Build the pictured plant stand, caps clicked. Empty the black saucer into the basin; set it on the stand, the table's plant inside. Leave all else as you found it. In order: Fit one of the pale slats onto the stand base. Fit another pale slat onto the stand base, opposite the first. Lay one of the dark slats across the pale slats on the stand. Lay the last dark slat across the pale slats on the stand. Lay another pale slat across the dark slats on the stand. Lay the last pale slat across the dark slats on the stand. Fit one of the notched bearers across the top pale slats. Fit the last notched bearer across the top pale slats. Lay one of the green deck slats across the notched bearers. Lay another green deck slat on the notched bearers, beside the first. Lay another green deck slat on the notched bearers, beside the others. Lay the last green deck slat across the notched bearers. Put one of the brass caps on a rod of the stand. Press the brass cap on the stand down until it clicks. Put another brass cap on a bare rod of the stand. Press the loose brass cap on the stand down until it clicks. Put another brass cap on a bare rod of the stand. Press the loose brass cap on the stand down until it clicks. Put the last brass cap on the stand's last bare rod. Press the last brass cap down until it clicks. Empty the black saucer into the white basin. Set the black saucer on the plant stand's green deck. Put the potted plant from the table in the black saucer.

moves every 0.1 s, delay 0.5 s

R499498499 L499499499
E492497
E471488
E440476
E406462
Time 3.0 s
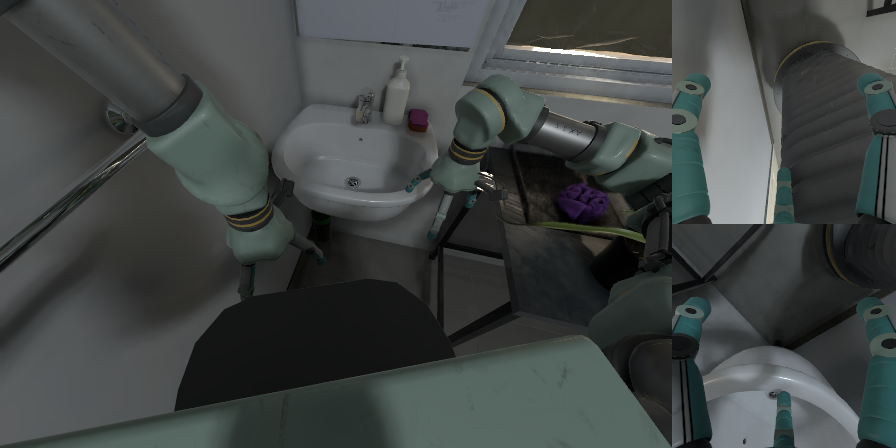C553 R557609342500600500401500484142t500418647i571541647m429541647e617558307 L471598299500600500599500516142t500582647i571459647m429459647e445476281 E491554

R500499499 E376450
E353441
E340436
E339436
E348439
E368447
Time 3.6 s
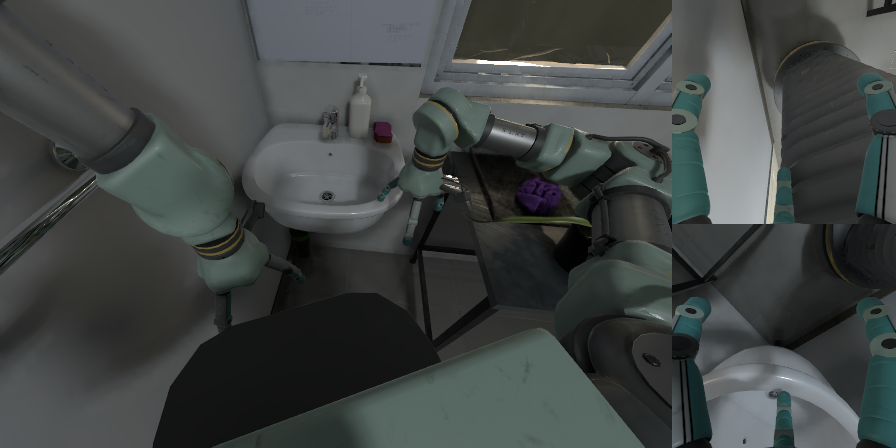C549 R536610350500600500406500466142t500418647i571541647m429541647e601560326 L459599291500600500594500534142t500582647i571459647m429459647e437477269 E480549

E397459
E433473
hold
hold
hold
